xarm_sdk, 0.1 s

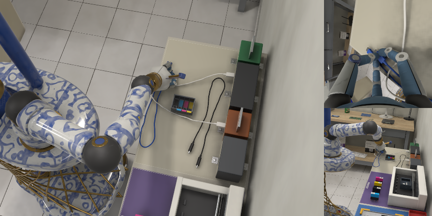R 351 403 20, 4 69 -72, -4 -72 -69, 5, tips 0 -5 142, 14 2 145, -13 1 145. Base. Camera 679 -270 1303, -21 37 -90, 91 41 -4
arm.set_servo_cartesian([351.4, 403.1, 20.4, -136.3, 0.0, -3.4])
arm.set_gripper_position(28)
arm.move_thumb(0.0, -4.6, 142.2)
arm.move_index(13.7, 1.8, 145.2)
arm.move_middle(-12.6, 1.5, 145.1)
base.move(0.0, 0.0, 0.0)

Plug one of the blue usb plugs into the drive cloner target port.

arm.set_servo_cartesian([353.4, 408.6, 47.2, -136.3, 0.0, -7.4])
arm.set_gripper_position(0)
arm.move_thumb(0.0, 1.2, 139.2)
arm.move_index(-5.4, -3.0, 134.3)
arm.move_middle(7.0, -4.0, 134.3)
